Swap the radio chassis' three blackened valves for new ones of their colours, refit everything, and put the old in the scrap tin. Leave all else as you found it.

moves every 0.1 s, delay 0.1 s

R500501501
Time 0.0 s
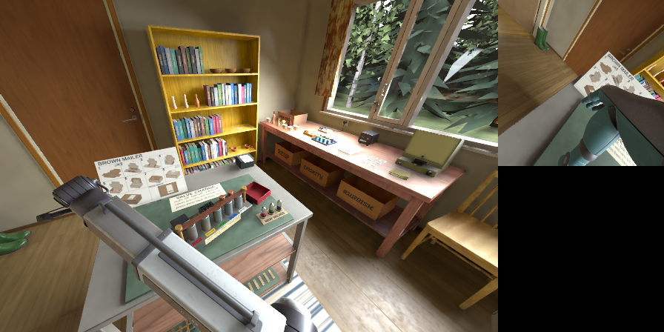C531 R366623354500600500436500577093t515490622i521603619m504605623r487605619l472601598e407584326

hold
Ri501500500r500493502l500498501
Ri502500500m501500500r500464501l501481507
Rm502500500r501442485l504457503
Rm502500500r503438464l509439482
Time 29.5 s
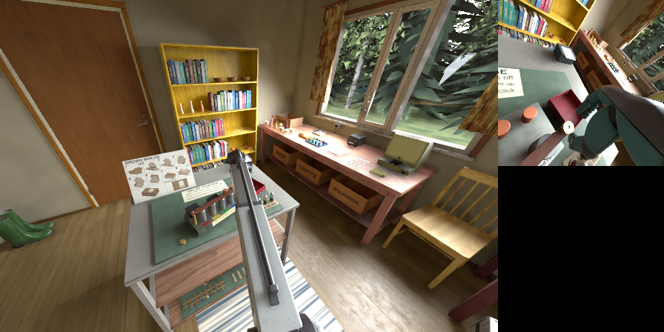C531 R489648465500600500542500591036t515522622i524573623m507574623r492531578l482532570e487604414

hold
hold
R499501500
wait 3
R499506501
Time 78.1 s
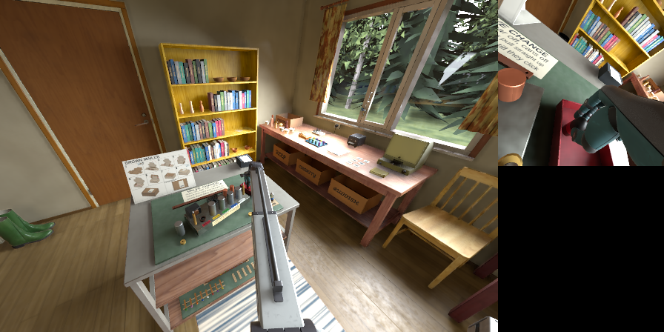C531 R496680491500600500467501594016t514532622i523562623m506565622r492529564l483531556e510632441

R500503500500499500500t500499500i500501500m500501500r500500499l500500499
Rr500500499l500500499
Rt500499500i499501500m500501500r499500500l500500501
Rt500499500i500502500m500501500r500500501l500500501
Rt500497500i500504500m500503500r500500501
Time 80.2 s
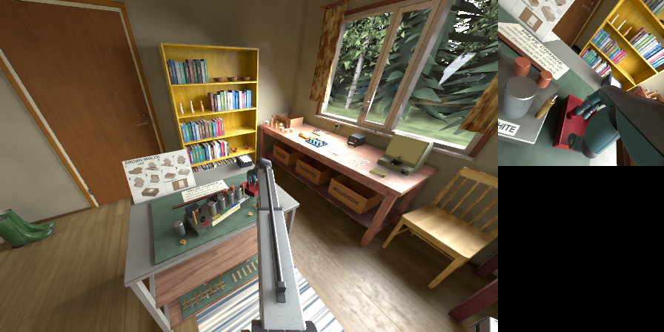C531 R504667473500600500449500586037t515521622i523573623m506573623r491531578l481532570e521621426

R520506454499486500500
R518506458499489500500
R512505469499493500500
R507503482
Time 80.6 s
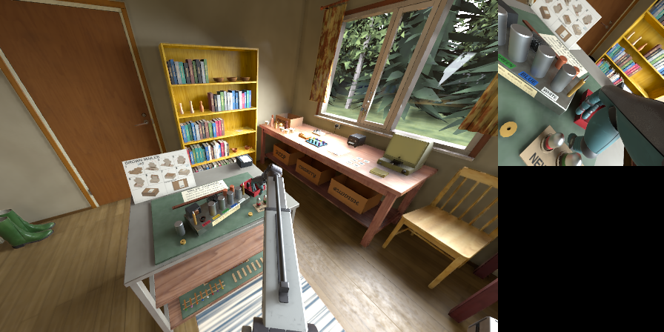C531 R512669453500600501432500574037t515521622i523573623m506573623r491531578l481532570e531622410

R503502492
R501502498
hold
hold
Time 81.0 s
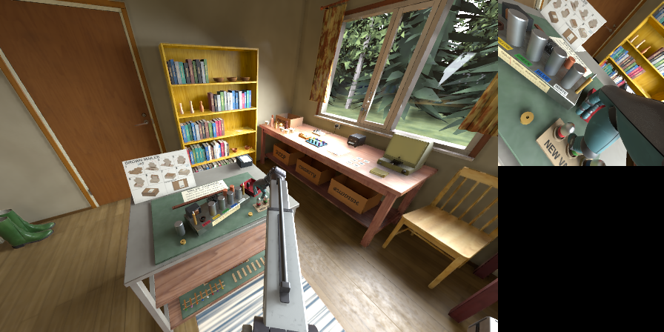C531 R514669448500600500430500572037t515521622i523573623m506573623r491531578l481532570e533622406

R499508502
R499515502
R499521502
R500523502t500502500i501497500m500499500
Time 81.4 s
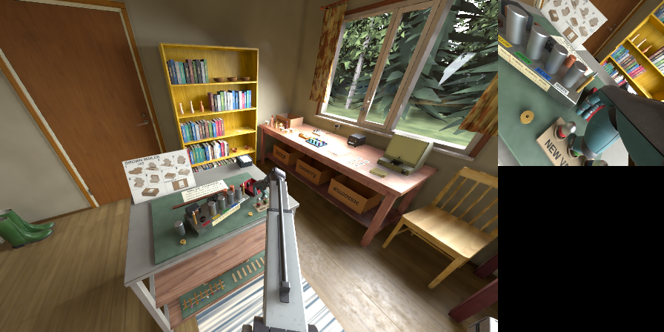C531 R514672448500600500430500572037t515521622i523573623m506573623r491531578l481532570e533625407

R500520501t500505500i501494500m500496500
R499515501t500505500i500494500
R499509501t500505500i500493500m500496500
Rt500504500i500494499m500496500
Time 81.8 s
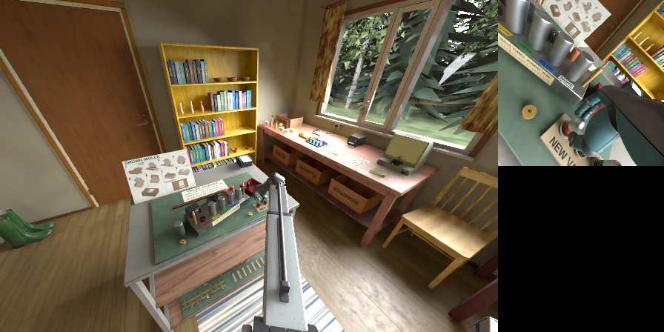C531 R514680449500600500430500572029t515525622i524568623m506570623r491531578l481532570e533631407

R500502500t500504500i500493499m500496500
Rt500504500i500495499m500496500
Rt499500500i500501500m500496500
Ri500502500m500496500
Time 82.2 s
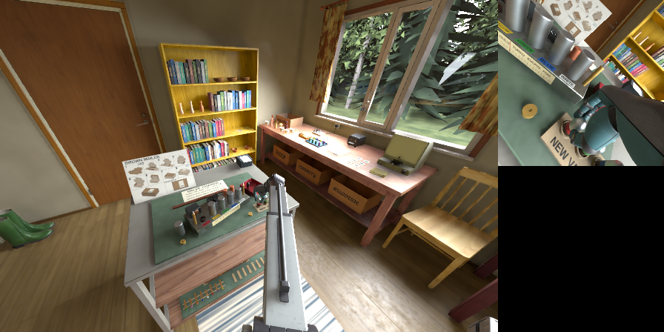C531 R514681449500600500431500572020t515528622i524562623m506566623r491531578l481532570e533632407

Rm500496500
Rt500503499m501500500
Rt501509498i499498500m500499499r500499498l501500499
Rt501510497m500498498r500499496l502499496
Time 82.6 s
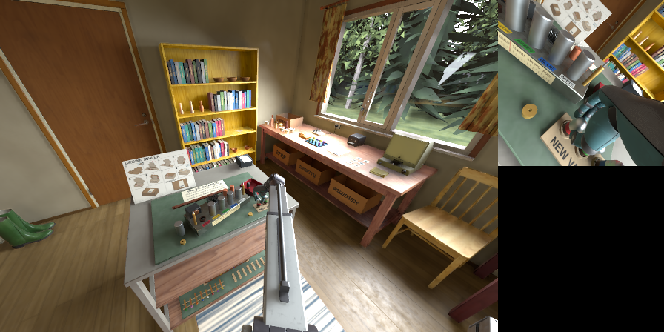C531 R514681449500600500431500572021t515528622i524564623m506563623r491531578l481532570e533632407

Rt501508498i499497499m500496498
Rt500508498i499496499m500494498r500499496l502499496
Rt500509498i499494499m500493498r500499496l502500496
Rt501510497r500499496l501500496
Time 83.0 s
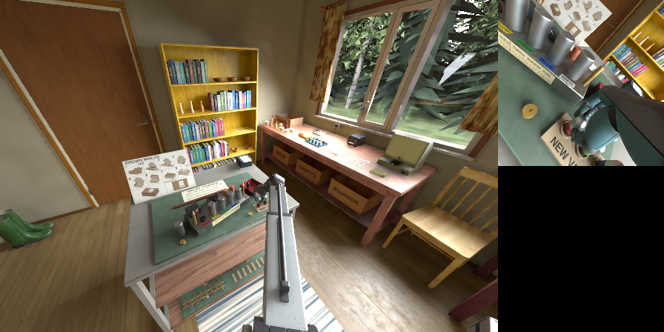C531 R514681449500600500431500572018t515531622i523564623m506564623r491530575l483531566e533632407

R499496500t501511497m500493498r500499496l501499496
R499491500t501512496r500499496l500499496
R499485500r500499496
R499479501m499493497r500499496l500500498
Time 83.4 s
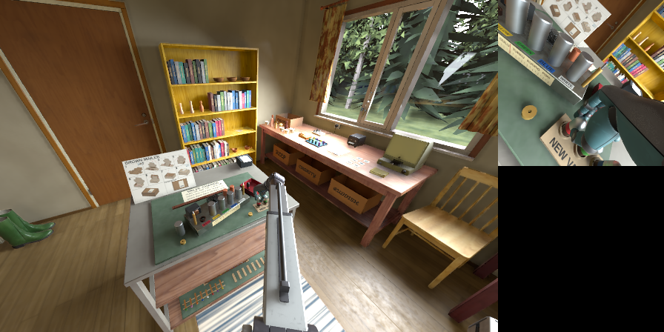C531 R514679449500600500431500572017t515531622i523563623m507563623r492529571l484530561e533630407

R497477500r500499496l501501498
R494477498r500500496
R489478496
R485480494
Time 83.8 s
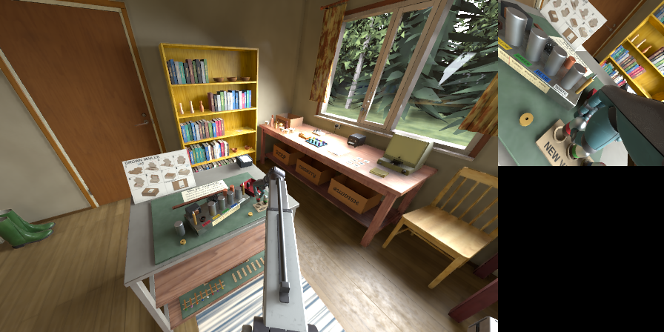C531 R513668448500600500431500572017t515531622i523563623m506563623r492528567l484531557e532622406

R481481492i500494499r500500497
R477483490
R472485487t500513495m500493497
R468488485
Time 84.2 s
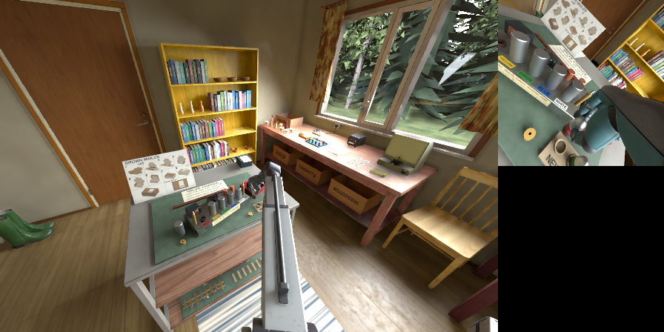C531 R505659445500600500431500572017t515531622i524562623m506563623r492528565l484531557e525614403

R463489483t501514495
R459490482t501515495m500492497r500501498
R456490480t502516495i499494499
R454490479
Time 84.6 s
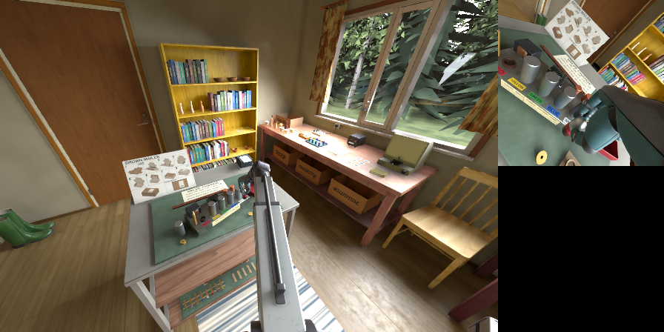C531 R489654437501600500431501572017t514531622i524562623m506563623r492528565l484531557e512610395

R453491479
R454491479500500501500m500491496
R454490479
R453490479
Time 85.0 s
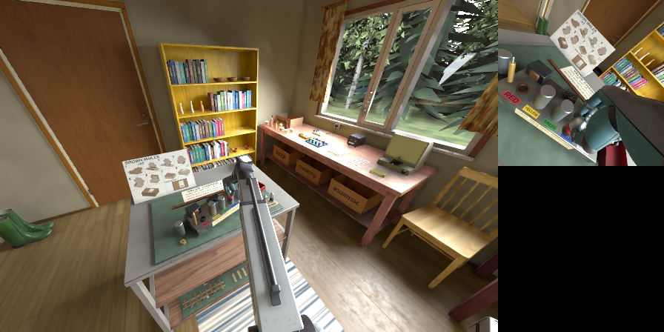C531 R469649428501600500431500572017t515531622i524562623m506563623r492529565l484531557e495606387

R453490479
R454490479
R458492481
R463495483
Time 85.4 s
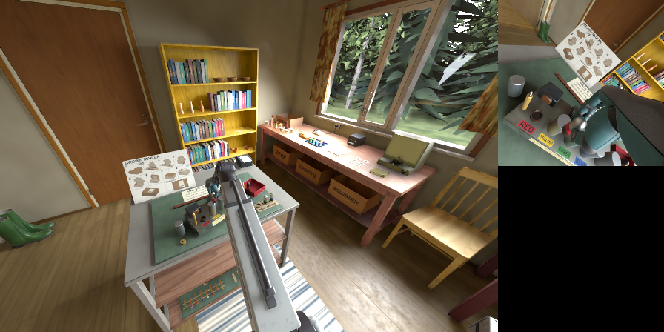C531 R449644418500600500431500572017t515531622i524562623m507563622r492529565l484531557e479602378

R470501486
R478507490
R488512495
R495513498
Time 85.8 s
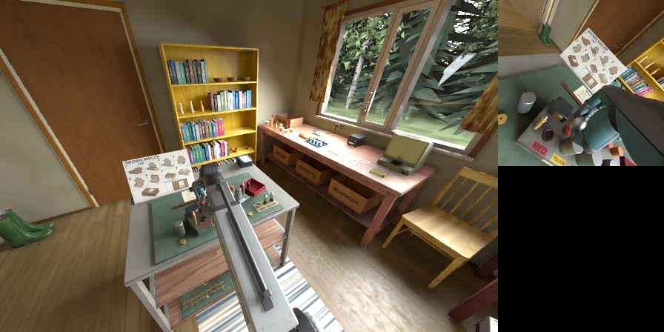C531 R435644412500600500431500572017t515531622i524562623m507563622r492529565l484531557e468601373

R498509500
hold
hold
hold
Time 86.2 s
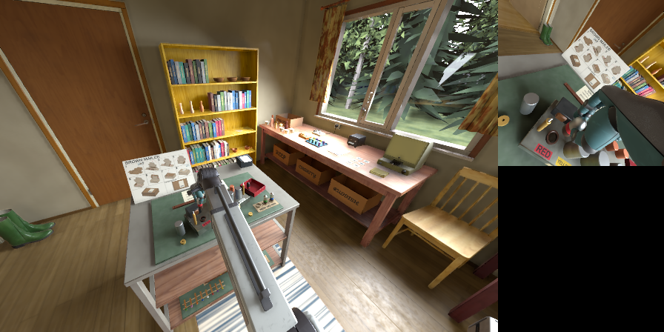C531 R434647411500600500431500572017t515531622i524562623m507563622r492529565l484531557e467604372

hold
hold
R501502501
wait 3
R500506501
R500513501
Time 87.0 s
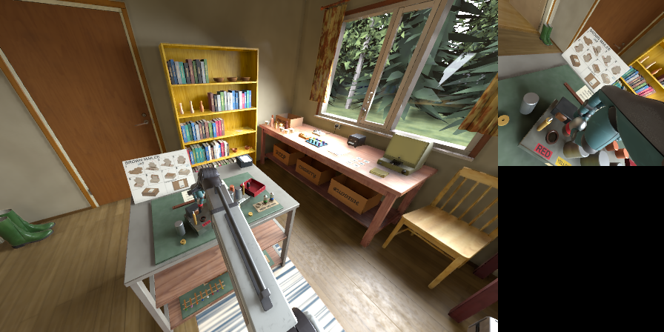C531 R434647411500600500431500572017t515531622i524562623m507563622r492529565l484531557e467604372

R500523501
R500532501
R500534500
R500532500
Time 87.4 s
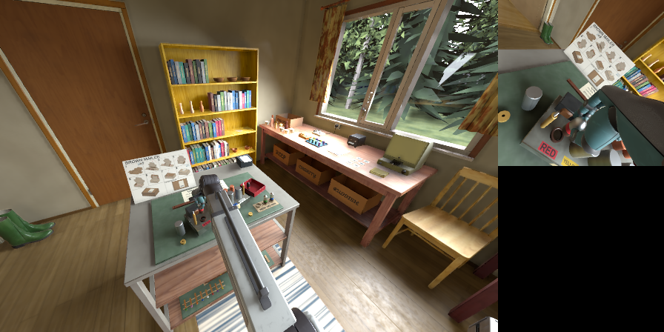C531 R434658411500600500431500572017t515531622i524562623m507563622r492529565l484531557e467611372

R500525501
R501518501
R501513501
R500510500
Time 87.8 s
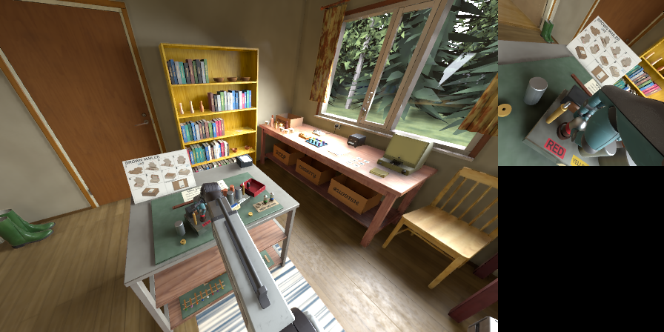C531 R434667411500600500431500572017t515531622i524562623m507563622r492529565l484531557e467620372

hold
R500503501500499500500
hold
hold
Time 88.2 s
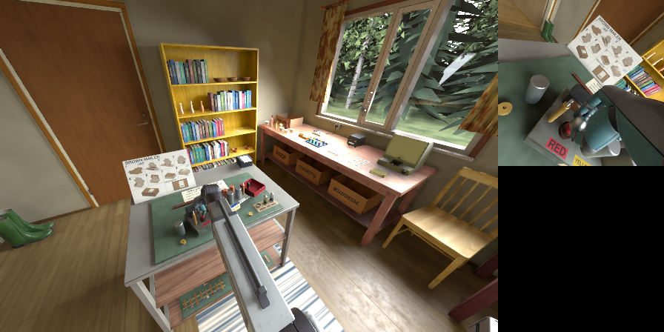C531 R434669411500600500430500572016t515531622i524562623m507563622r492529565l484531557e467622372

R500503500t503519494i498492498m499490496l500500501
R500504500t504528488i497487496m499485493
R501505501t504529487i497486495
R501506501t504530487i497484495m499483493
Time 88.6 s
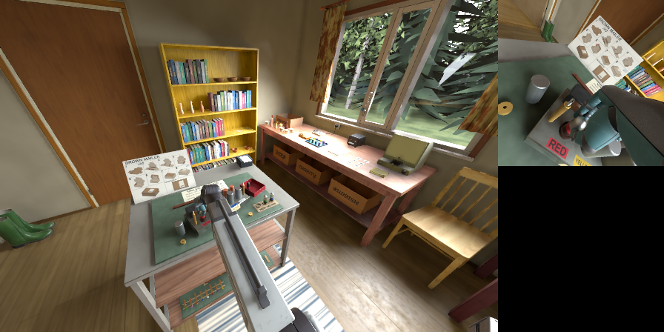C531 R434669411500600500430500572016t515531622i524562623m507562622r492529565l483531557e467622372

R500509501
R500512501
R500514501
R500516501
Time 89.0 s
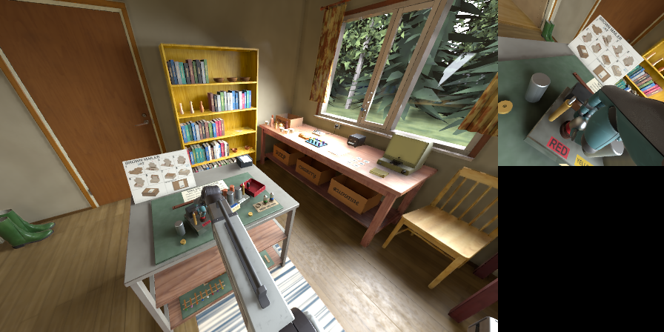C531 R433671412500600500430500572015t516531622i523562623m507562622r492529565l483531557e467624372

Rt504531485m499485493
R500513500
R500509500
R500505500
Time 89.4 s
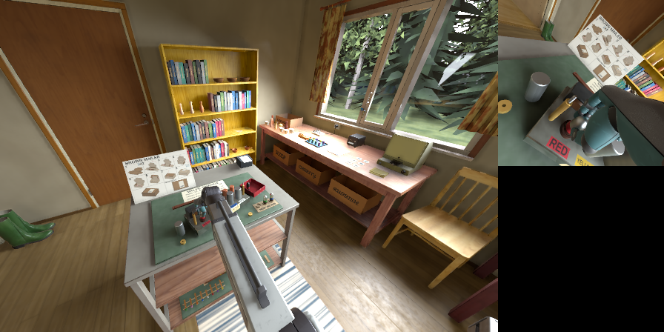C530 R433671412499600500430499572015t515532621i523562623m507562622r492529565l483531557e467625373

R500501500
R500498500
R500498500
hold
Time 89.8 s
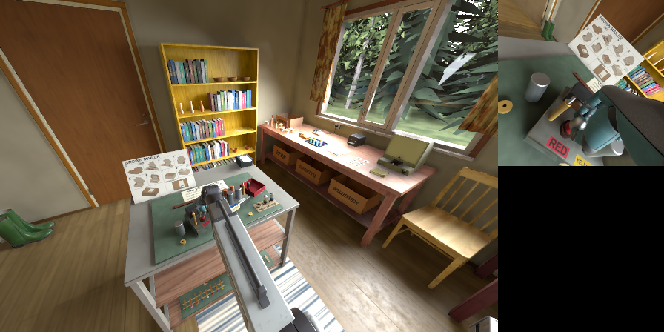C531 R434670411500600500430500572016t515532622i523562623m507563623r492529565l483531557e467623372

hold
Rt502517494i499492498m499492497r500500499
Rt499500500i500499500m500499500r500500501l500500501
Rt500499500i500501500m500501500r499500500l500500499
Rr500500499l500500499
Rt500500499i500501499m500501499r500500499l501500500
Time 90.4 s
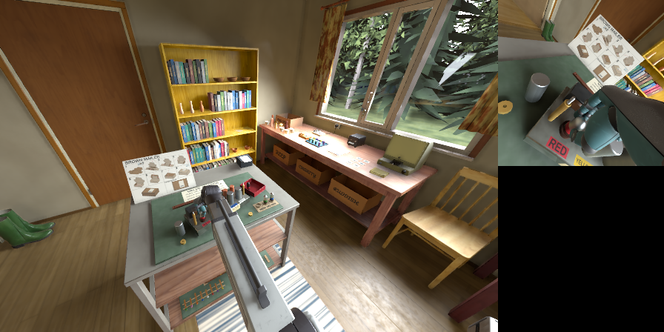C531 R434670411500600500430500572020t515529622i524564623m507564623r492529565l483531556e467623372

Rt500500499l500500501
Rt500496499i500505499m500505499r500500501
Rt500492500i500510500m500509500r500500505l500500506
Rm500509500r500499506l500499507
R500500501i500505500m500504500r499502508l500501507
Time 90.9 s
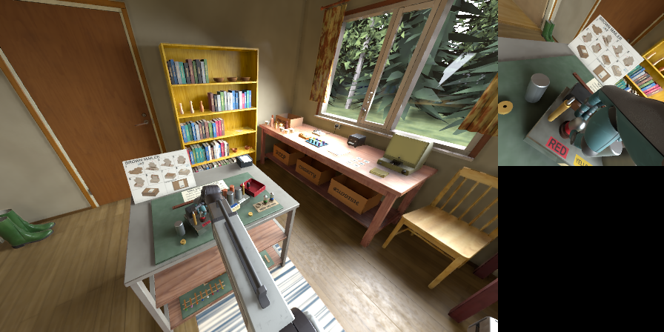C531 R434670411500600500430500572028t515526621i523568623m507569622r492529566l483531558e467623372

R500495501m500501500r499502506l500501504
R500489501i500501500r499502505l500501503
R500481501t500496500i500504500m500504500l500500502
R499475500t500493500i500508500m500508500r500501503l499501506
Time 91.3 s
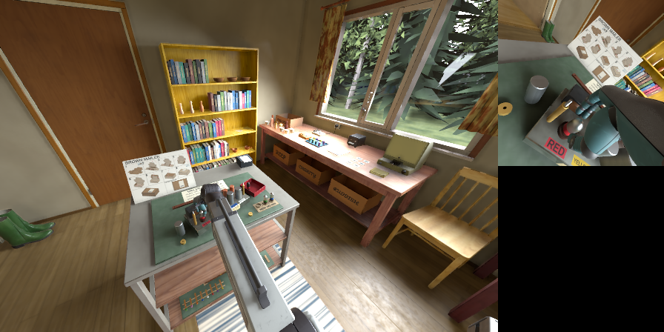C531 R434667411500600500430500572038t515521622i524573623m507574622r491530575l483531565e467621372

R497475499t500493500
R495478498l500501504
R491482497
R488487496
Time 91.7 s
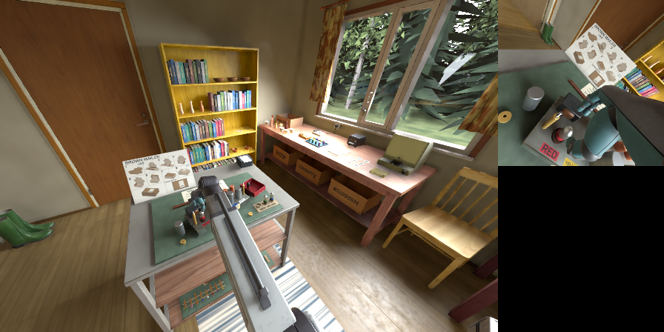C531 R432656410500600500430500572052t515514622i524581623m507581623r491531578l482532570e466611372

R485494494
R481499492
R479505491
R476510490
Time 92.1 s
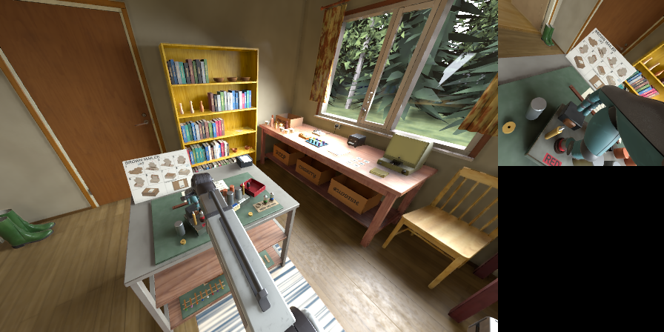C531 R426652407500600500430500572053t515514622i524581623m507582623r492532578l482532570e460608369

R474516489
R472520488
R471524487
R473525488
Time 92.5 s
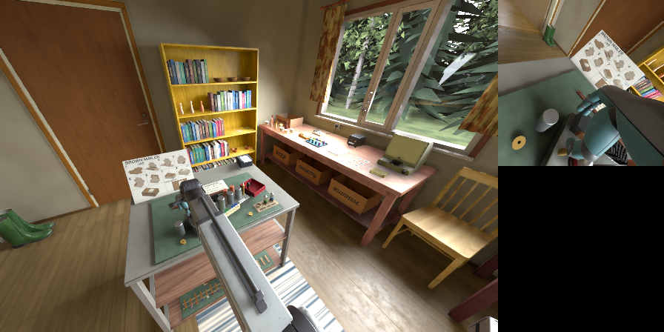C531 R414658402500600500430500572053t515514622i524581623m507582623r492532578l482532570e451613365

R481521492
R491516496
R497509499
hold
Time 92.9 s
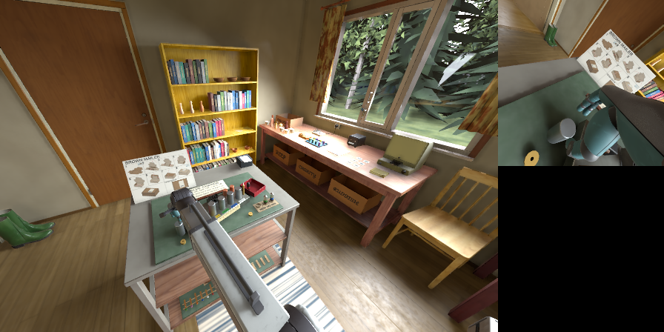C531 R406666399500600500430500572053t515514622i524581623m507582623r492532578l482532570e444620362

hold
hold
R501507501
R501513500
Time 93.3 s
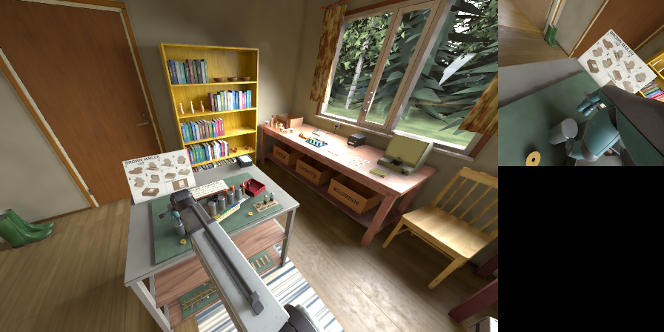C531 R406667398500600500430500572053t515514622i524581623m507582623r492532578l482532570e444620362

R500519500
R500522501t500501500i500498500m500499500
R501520501t500504500i500495500m500495500
R501514501i500495500
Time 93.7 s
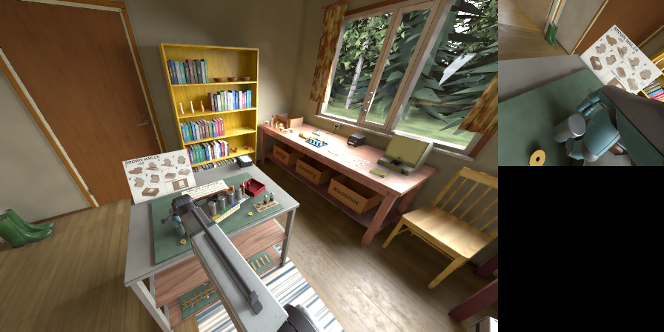C531 R406675398500600500430500572052t515514622i524580623m507581623r492532578l482532570e444626362

R500508500i500495500m500496500
R500503501t500502500i500495500m500496500
Ri500495500m500496500
Rt500502500i500495500m500496500
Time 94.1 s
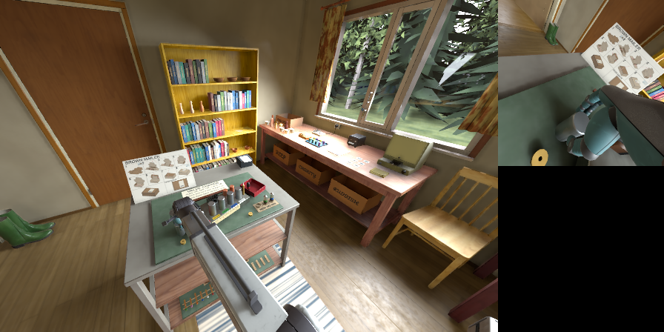C531 R406677398500600500430500572042t515518622i524574623m507575623r492532578l482532570e444629362

Rt500503500i500495500m500496500
Rt500504500i500495500m500496500
Rt500504500i500497500m500496500
Rt500499500i500501500m500499500
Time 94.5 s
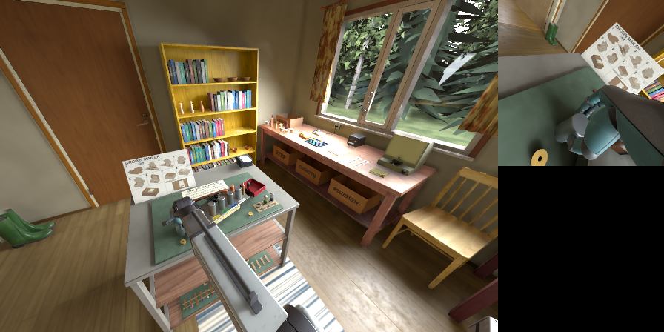C531 R406677398500600500430500572036t515519622i524569623m507571623r492532578l482532570e444629362

Rt500508498i500496499m500498499r500499499
Rt501516496i499492498m499494498r500499496l501499497
Rt502521494i499489498m499491497l502499496
Rt502520495r500499496
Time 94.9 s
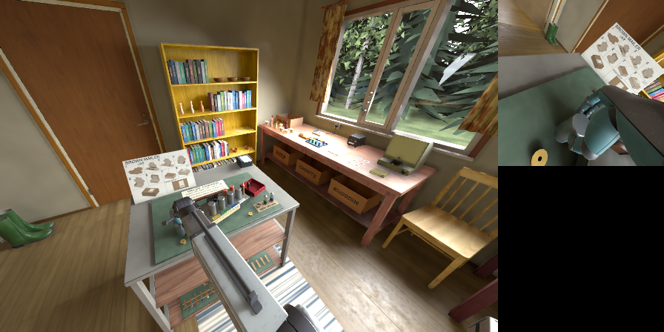C531 R406677398500600500430500572034t515521621i524569623m506570622r492531577l482531569e444629362

Ri499489498m500490497r500499496l502499496
Rr500499496l501499496
R500496501r500499496l501499496
R501488501i498489498r500499496l501500496
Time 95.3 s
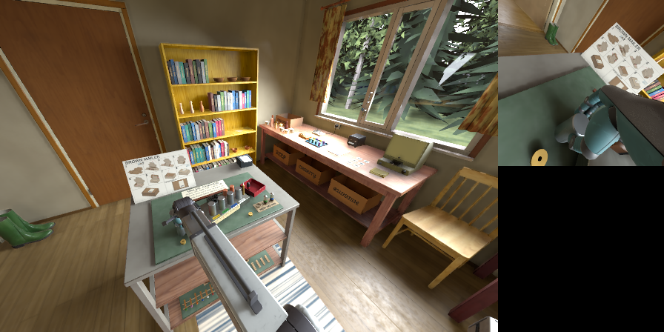C531 R406677398500600500430500572033t515522622i524568623m506570622r492530572l484530563e444629362

R501478501r500499496
R502470501
R503464502r500499496l500500498
R504463503
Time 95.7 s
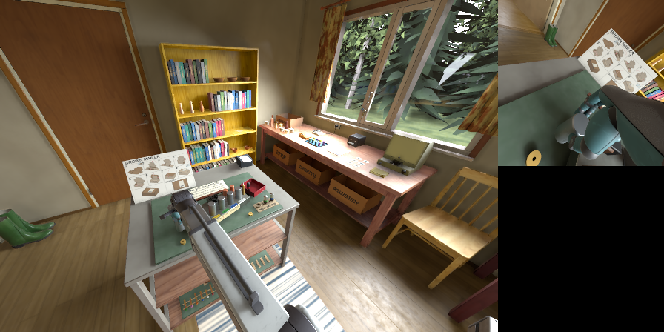C531 R406666398500600500430500572033t515521622i524568623m506570622r492529569l484530560e444621362

R506466504r500500496
R508470505l500501499
R510472506
R512473507r500500497
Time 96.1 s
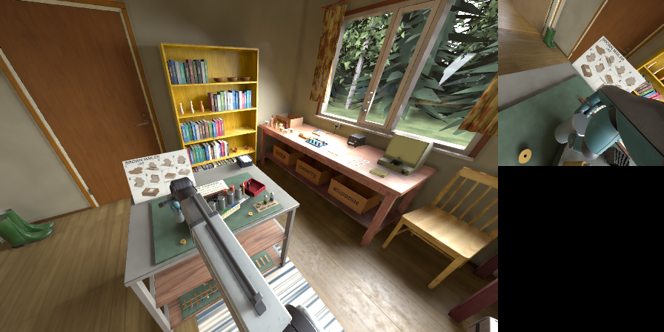C531 R409651400500600500430500572033t515521622i524568623m506570622r492528566l483530557e446608363

R514476508
R515480508
R518485509
R519487510
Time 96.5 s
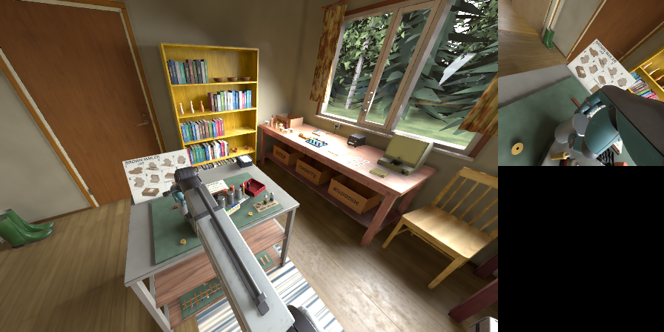C531 R415640402500600500430500572033t515521622i524568623m506570622r492528565l483531557e451599366

R521491511
R522494511
R525498512
R526501513
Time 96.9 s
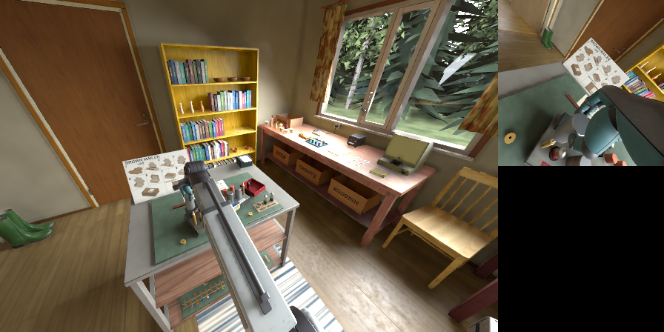C531 R424636407500600500430500572033t515521622i524568623m506570622r492528565l483531557e458595369

R523508512
R519515510
R511517506
R505515503
